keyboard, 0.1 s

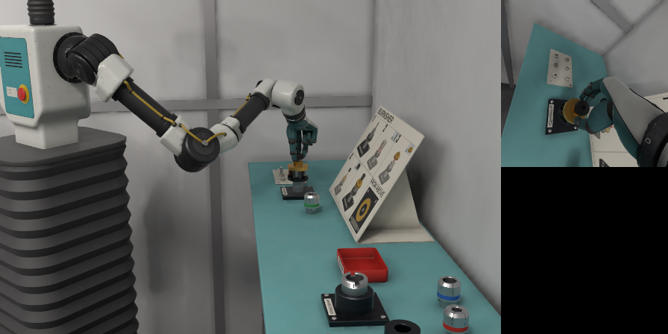R 133 451 1759, 0 100 0, 43 0 90, 38, tips 15 20 124, 24 73 126, 6 74 126, -10 41 62, -22 41 54. Base. Camera 578, 0 27 96, 100 2 0

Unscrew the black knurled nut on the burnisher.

> r1 w1 e12 ring 0 0 2 little 2 -1 2
